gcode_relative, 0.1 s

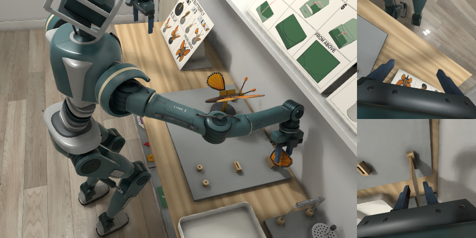R 485 -636 106, -12 -30 -95, 94 -34 -1, 34. L 380 182 280, 0 0 -100, 0 100 0, 110. Base. Camera -310 -868 1003, 47 50 -73, 79 -61 10

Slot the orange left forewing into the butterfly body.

T1 G91 G1 X0.0 Y0.1 Z-6.1
